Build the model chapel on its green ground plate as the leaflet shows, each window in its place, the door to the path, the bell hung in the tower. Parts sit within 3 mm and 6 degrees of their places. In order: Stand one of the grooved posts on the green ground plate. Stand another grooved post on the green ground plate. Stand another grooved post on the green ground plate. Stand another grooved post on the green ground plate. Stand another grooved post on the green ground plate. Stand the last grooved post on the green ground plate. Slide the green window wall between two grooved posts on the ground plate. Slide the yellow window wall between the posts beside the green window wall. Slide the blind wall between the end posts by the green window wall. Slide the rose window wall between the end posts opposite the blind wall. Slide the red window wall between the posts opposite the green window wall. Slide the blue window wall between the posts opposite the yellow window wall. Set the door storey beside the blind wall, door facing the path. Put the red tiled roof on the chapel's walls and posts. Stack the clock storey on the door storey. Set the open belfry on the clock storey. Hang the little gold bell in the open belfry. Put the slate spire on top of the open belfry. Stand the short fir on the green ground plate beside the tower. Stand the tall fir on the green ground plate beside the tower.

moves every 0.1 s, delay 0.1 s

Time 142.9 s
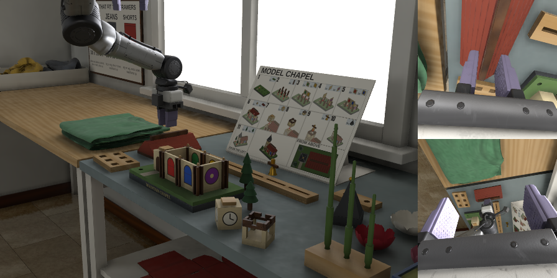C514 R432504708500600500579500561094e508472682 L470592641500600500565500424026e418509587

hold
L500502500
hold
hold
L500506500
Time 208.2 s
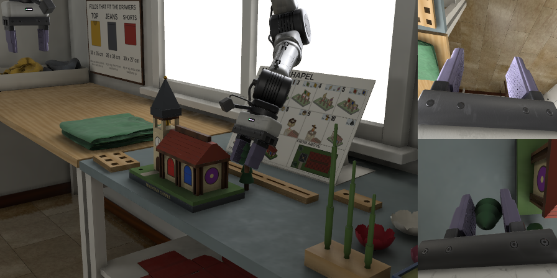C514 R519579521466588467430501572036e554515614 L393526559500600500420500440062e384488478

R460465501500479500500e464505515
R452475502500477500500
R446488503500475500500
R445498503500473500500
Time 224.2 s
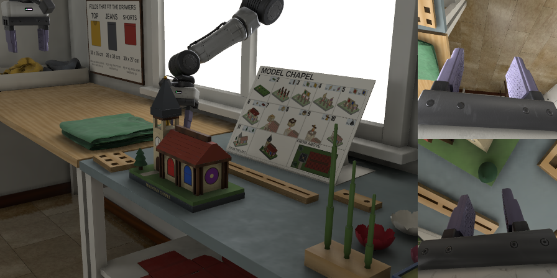C514 R480581602493596472403499523041e542498655 L393526559500600500420500440062e384488478

R504481515517500495500
R503481515517500496500
R503481513514500496500
R503484511510500497500
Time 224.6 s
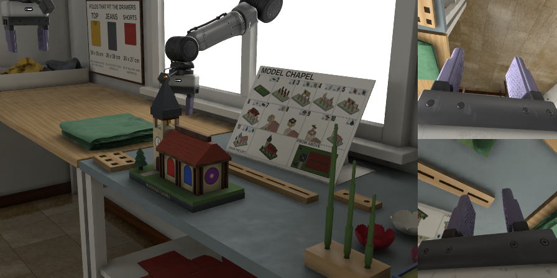C514 R481573608498600495403500523041e541496658 L393526559500600500420500440062e384488478

R502490507506500498500
hold
hold
hold
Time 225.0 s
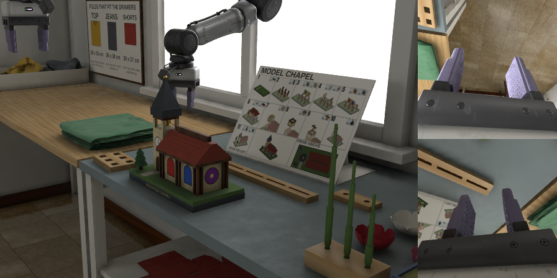C514 R481570610500600501403500523041e541496658 L393526559500600500420500440062e384488478

hold
hold
hold
hold
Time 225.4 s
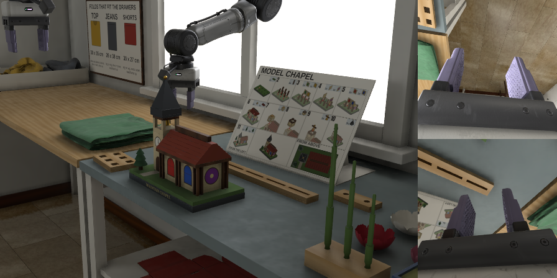C514 R481570610500600500403500523041e541496658 L393526559500600500420500440062e384488478

hold
hold
hold
hold
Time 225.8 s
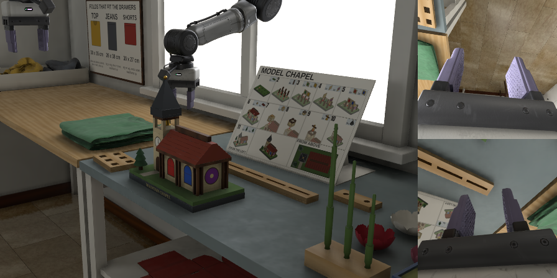C514 R481570610500600500403500523041e541496658 L393526559500600500420500440062e384488478

done
